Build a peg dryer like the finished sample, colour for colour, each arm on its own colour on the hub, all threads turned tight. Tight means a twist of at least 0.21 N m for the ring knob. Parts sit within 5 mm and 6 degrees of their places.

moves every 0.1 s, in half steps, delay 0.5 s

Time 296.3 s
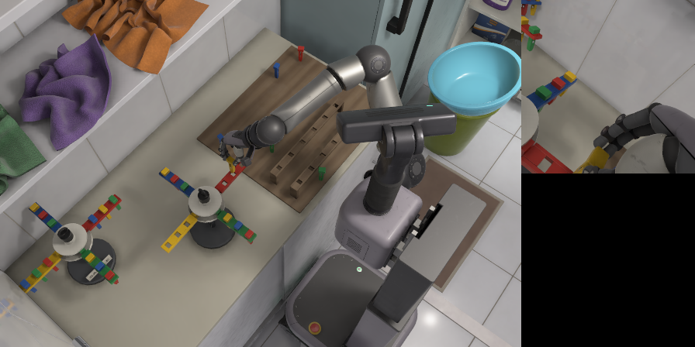C562 R468812423483596479422500563017t513524604i519554605m505554605r492536547e558753455

hold
hold
R500500500
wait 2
R500502500503494500500
R497504500503488500500
R497506500
R497506500
R500510500
R501514499
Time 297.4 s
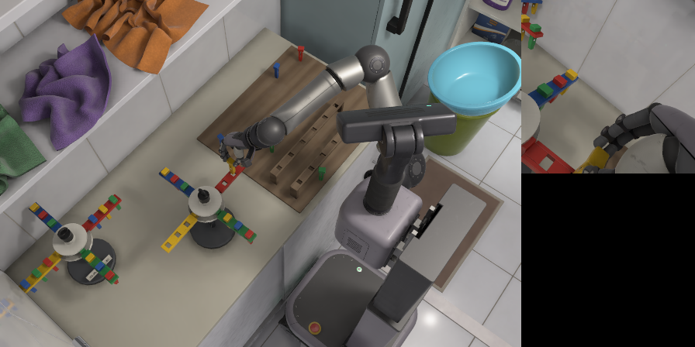C562 R468813424483596479422500563017t513524604i519554605m505554605r492536547e558753455

hold
hold
hold
hold
hold
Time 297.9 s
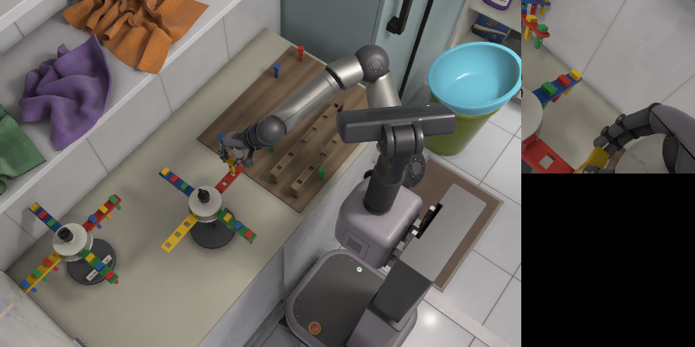C562 R468814424484597479419499559017t513524604i519554605m505554605r492536547e558754456

R500516497
R500532497t500513496r500501500
R500546497
R499550499
R500548497
R500542497
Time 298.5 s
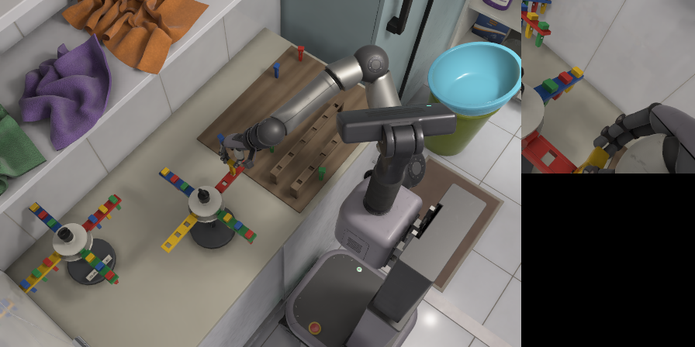C562 R468816424484597479419499559017t513524604i519554605m505554605r492536547e557754457

R501534499
R501524499t500510497i500495498m500494498
R500516500t500503499i500498499m500498499
Rt500499500i500501500m500501500
Rt500498500i500503500m500502500
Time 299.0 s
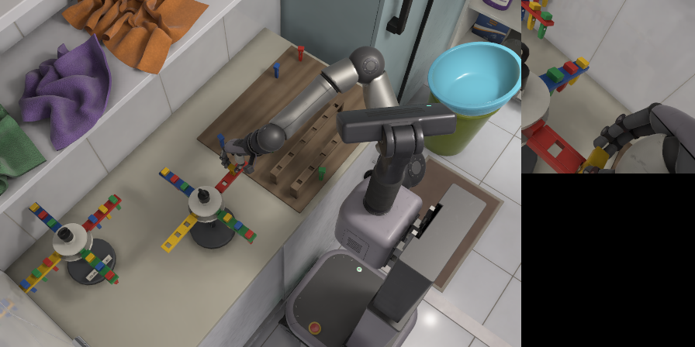C562 R468824424484597479419499559017t512524604i519554605m505554605r492537547e554756457

R500498497t500497500i500504500m500503500
R500492497t500496500i500505500m500504500
R500484497t500496500i500505500m500506500r500499504
R500470497r500497505
R501460499r500498506
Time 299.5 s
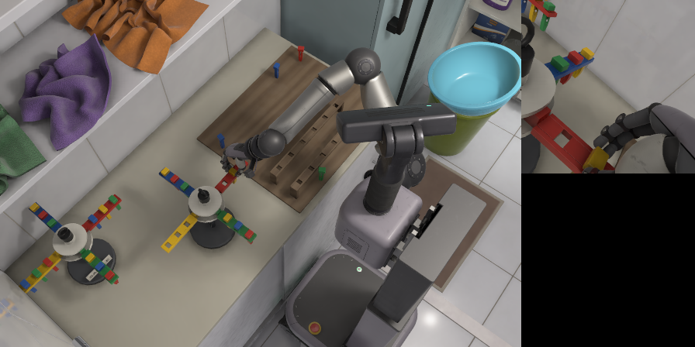C562 R468828424484597479419499558020t512522604i519555605m505555606r492537547e553757457

R501466499r500499505
R500478500
R499490499r500500502
hold
Rr500500501
